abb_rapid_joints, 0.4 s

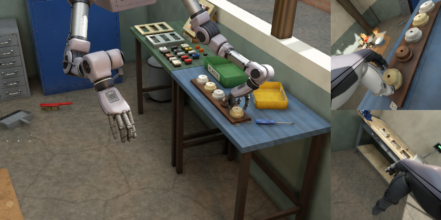R joints 25 25 93 25 -81 1, 592 -424 1087, 0 0 -100, 100 0 0, 96, tips 15 -12 123, 26 105 124, 5 106 125, -16 106 122, -40 102 103. L joints 31 10 42 28 -105 -149, 420 331 822, 1 0 -100, 77 63 1, 55, tips 15 -12 124, 24 -82 125, 5 -82 125, -11 -40 66, -27 -38 60. Torso joints 607. Base. Camera 1579 -1010 1820, -68 53 -50, 62 79 0
T_ROB_R: MoveAbsJ [25.3,25.3,92.7,25.0,-80.7,1.1], vmax, fine, tool0;
T_ROB_R: g_MoveTo 96.0;
T_ROB_R: Set_thumb [15.0,-12.0,123.1];
T_ROB_R: Set_index [25.9,105.4,124.4];
T_ROB_R: Set_middle [5.0,106.3,125.3];
T_ROB_R: Set_ring [-16.1,106.2,121.7];
T_ROB_R: Set_little [-39.7,102.0,103.2];
T_ROB_L: MoveAbsJ [30.6,10.2,42.4,28.1,-105.1,-148.9], vmax, fine, tool0;
T_ROB_L: g_MoveTo 54.8;
T_ROB_L: Set_thumb [14.7,-12.0,124.2];
T_ROB_L: Set_index [23.7,-81.9,125.0];
T_ROB_L: Set_middle [5.0,-81.8,125.0];
T_ROB_L: Set_ring [-11.3,-39.7,66.0];
T_ROB_L: Set_little [-27.1,-37.7,59.9];
Set_torso [607.3];
Set_base [0.0,0.0,0.0];

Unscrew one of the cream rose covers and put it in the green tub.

T_ROB_L: MoveAbsJ [32.8,9.9,36.3,27.2,-101.7,-150.7], vmax, fine, tool0;
T_ROB_L: g_MoveTo 55.2;
T_ROB_L: Set_thumb [15.0,-11.8,124.0];
T_ROB_L: Set_index [23.6,-82.0,125.0];
T_ROB_L: Set_middle [5.0,-82.1,124.8];
T_ROB_L: Set_ring [-11.4,-39.6,66.0];
T_ROB_L: Set_little [-27.1,-37.7,60.0];
Set_base [0.1,-0.1,0.0];
